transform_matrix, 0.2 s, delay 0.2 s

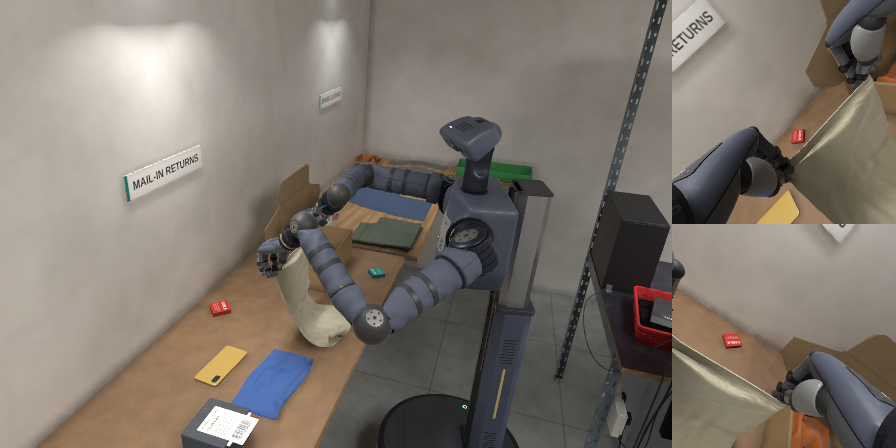R 564 -27 1037, 9 -3 -100, 94 -33 10, 0, tips 14 49 124, 23 49 125, 2 49 126, -12 46 122, -28 49 110. L 606 162 1034, 8 -4 -100, -86 50 -9, 0, tips 13 -46 123, 21 -50 126, 2 -47 125, -12 -47 122, -28 -49 109. Base. Camera 305 1367 1742, 10 -91 -41, -99 -12 3
right matrix: 0.333 0.938 0.093 0.564 0.943 -0.332 -0.027 -0.027 0.006 0.096 -0.995 1.037; gripper: 0.000; thumb: 0.014 0.049 0.124; index: 0.023 0.049 0.125; middle: 0.002 0.049 0.126; ring: -0.012 0.046 0.122; little: -0.028 0.049 0.110
left matrix: -0.503 -0.861 0.080 0.606 -0.864 0.501 -0.039 0.162 -0.006 -0.088 -0.996 1.034; gripper: 0.000; thumb: 0.013 -0.046 0.123; index: 0.021 -0.050 0.126; middle: 0.002 -0.047 0.125; ring: -0.012 -0.047 0.122; little: -0.028 -0.049 0.109
base: 0.000 0.000 0.000

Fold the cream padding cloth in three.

right matrix: 0.209 0.958 0.197 0.546 0.978 -0.206 -0.035 -0.019 0.007 0.200 -0.980 1.084; thumb: 0.019 0.078 0.109; index: 0.018 0.031 0.117; middle: 0.005 0.038 0.120; little: -0.028 0.050 0.110
left matrix: -0.446 -0.878 0.174 0.589 -0.895 0.439 -0.079 0.171 -0.007 -0.191 -0.982 1.083; thumb: 0.019 -0.073 0.109; index: 0.019 -0.032 0.117; middle: 0.005 -0.040 0.120; little: -0.028 -0.050 0.109
